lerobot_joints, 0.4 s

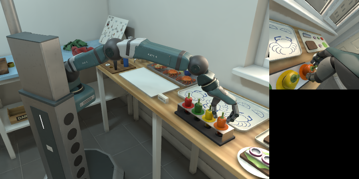R joints 85 57 43 43 0, 137 -771 101, 0 0 -100, 8 -100 0, 33, tips 15 22 125, 24 71 125, 6 70 126. Torso joints 475. Base. Camera -632 -863 605, 74 48 -46, 53 -85 -4
{"j1.pos": 85.4, "j2.pos": 56.8, "j3.pos": 43.0, "j4.pos": 43.1, "j5.pos": -0.3, "grip.pos": 35, "thumb_x.pos": 14.9, "thumb_y.pos": 22.0, "thumb_z.pos": 124.7, "index_x.pos": 24.1, "index_y.pos": 70.6, "index_z.pos": 125.1, "middle_x.pos": 6.0, "middle_y.pos": 69.8, "middle_z.pos": 125.9, "t1.pos": 474.8, "forward.pos": 0.0, "left.pos": 0.0, "turn_left.pos": 0.0}

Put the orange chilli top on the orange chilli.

{"j1.pos": 85.4, "j2.pos": 54.7, "j3.pos": 41.5, "j4.pos": 46.7, "j5.pos": -0.3, "grip.pos": 100, "thumb_x.pos": 14.9, "thumb_y.pos": -10.9, "thumb_z.pos": 123.5, "index_x.pos": 24.2, "index_y.pos": 105.8, "index_z.pos": 124.3, "middle_x.pos": 6.0, "middle_y.pos": 106.0, "middle_z.pos": 125.0, "t1.pos": 474.9, "forward.pos": 0.0, "left.pos": 0.0, "turn_left.pos": 0.0}
